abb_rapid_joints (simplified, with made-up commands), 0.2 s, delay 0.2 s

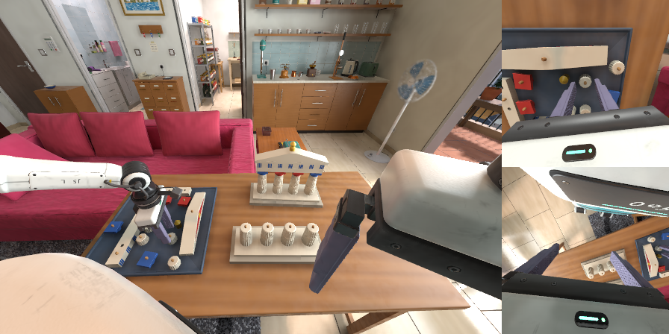R joints 115 23 -71 121 -54 101 -74, 248 -61 374, 0 0 -100, 1 100 0, 128. L joints 39 98 -67 121 -100 63 -24, 288 446 60, 0 0 -100, -78 -63 0, 46. Torso joints 391. Base. Camera 146 41 593, 69 38 -61, 48 -88 0
T_ROB_R: MoveAbsJ [115.2,23.3,-70.9,121.5,-54.3,100.6,-73.9], v10, fine, tool0;
T_ROB_R: g_MoveTo 128.0;
T_ROB_L: MoveAbsJ [38.6,97.7,-66.9,121.1,-99.8,62.6,-24.1], v10, fine, tool0;
T_ROB_L: g_MoveTo 46.0;
Set_torso [390.7];
Set_base [0.0,0.0,0.0];

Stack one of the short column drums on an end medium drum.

T_ROB_L: MoveAbsJ [36.8,95.2,-68.4,119.2,-102.5,60.2,-22.7], v100, fine, tool0;
